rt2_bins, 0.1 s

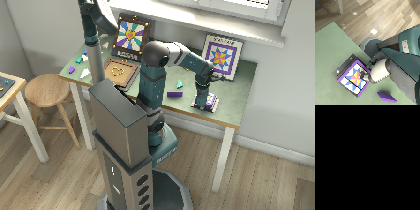R 389 0 829, 48 31 -82, -71 -41 -57, 1, tips 21 34 122, 18 59 108, 5 40 64. Base. Camera -520 -737 2108, 42 51 -75, 76 -64 0

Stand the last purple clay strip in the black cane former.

0 128 128 129 128 128 128 251 128 129 128 128 128 128 128 128 128 128 128 128
